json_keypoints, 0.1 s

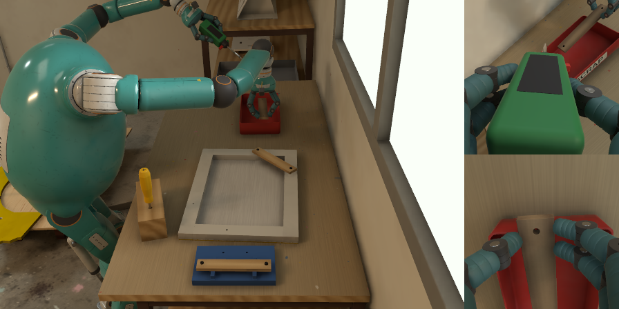R 615 -133 94, -1 1 -100, -85 52 1, 27, tips 0 -26 145, 12 17 146, -12 18 147. L 606 190 295, 47 -67 -57, -88 -30 -38, 35, tips 0 26 144, 12 -26 146, -12 -26 146. Base. Camera -197 -1440 870, 39 76 -52, 87 -49 -5
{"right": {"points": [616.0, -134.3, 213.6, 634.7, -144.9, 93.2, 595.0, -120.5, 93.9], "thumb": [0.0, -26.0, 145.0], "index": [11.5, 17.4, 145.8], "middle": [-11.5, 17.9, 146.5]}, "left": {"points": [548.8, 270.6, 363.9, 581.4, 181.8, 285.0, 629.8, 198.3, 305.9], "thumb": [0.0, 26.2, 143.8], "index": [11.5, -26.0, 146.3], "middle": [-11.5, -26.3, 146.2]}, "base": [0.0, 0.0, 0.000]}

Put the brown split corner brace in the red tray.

{"right": {"points": [615.4, -135.1, 213.6, 628.0, -141.9, 93.3, 600.7, -125.1, 93.8], "thumb": [0.0, -9.2, 139.7], "index": [11.5, 6.9, 141.9], "middle": [-11.5, 5.4, 141.7]}, "left": {"points": [548.2, 269.8, 364.7, 587.3, 183.3, 288.7, 622.6, 195.3, 303.9], "thumb": [0.0, -8.0, 128.1], "index": [11.5, 1.4, 136.7], "middle": [-11.5, 1.1, 136.7]}, "base": [14.0, 23.9, 0.025]}
